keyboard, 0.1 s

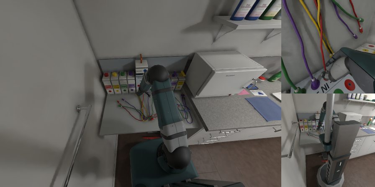R 27 762 669, 41 58 70, -78 63 -7, 12, tips 15 28 124, 15 66 126, 7 44 74. Base. Head -10 49. Camera 1661, 0 76 65, 100 0 0

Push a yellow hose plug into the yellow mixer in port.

> thumb 0 -1 0 index 0 1 0
